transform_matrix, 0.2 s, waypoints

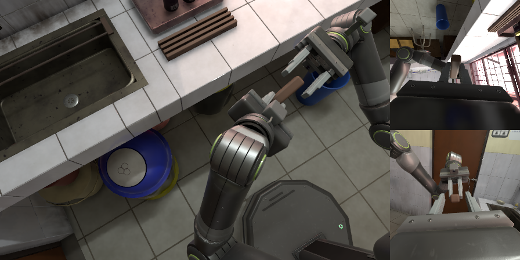R 465 66 1134, -26 96 12, 95 22 22, 50. L 453 130 1119, 31 -75 -59, 95 22 22, 21. Camera 359 373 1623, 24 -14 -96, -51 -86 0
right matrix: -0.186 0.949 -0.255 0.465 -0.173 0.224 0.959 0.066 0.967 0.223 0.122 1.134; gripper: 0.050
left matrix: 0.032 0.950 0.310 0.453 0.628 0.222 -0.746 0.130 -0.777 0.219 -0.590 1.119; gripper: 0.021

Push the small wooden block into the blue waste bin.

right matrix: -0.190 0.948 -0.256 0.465 -0.179 0.223 0.958 0.067 0.965 0.228 0.127 1.134; gripper: 0.044
left matrix: 0.032 0.950 0.310 0.453 0.629 0.222 -0.745 0.130 -0.777 0.219 -0.590 1.119; gripper: 0.016
